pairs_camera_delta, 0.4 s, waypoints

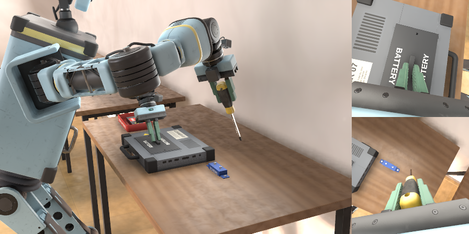R 148 -58 1257, 35 83 44, 87 -11 -48, 33. L -76 80 1613, 23 95 -20, -92 15 -35, 11. Base. Camera 584, -5 -96 -28

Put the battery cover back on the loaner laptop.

R: position x=+0 y=+0 z=+0 grip=-33 | L: position x=+0 y=+0 z=+0 rotation rx=-0.2 ry=+0.0 rz=-0.1 grip=+22 | base forward=+0 left=+0 turn_left=+0.0
